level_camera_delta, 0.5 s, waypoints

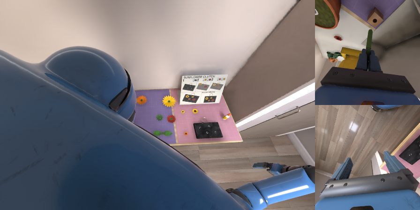R 618 719 -37, 0 100 0, -71 0 71, 94. L -438 783 498, -54 78 -31, 50 0 -87, 12. Base. Head 45 60. Camera 954, 0 87 50, 100 0 0

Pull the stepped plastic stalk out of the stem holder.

R500500500 L481464551500550501489 B500500500
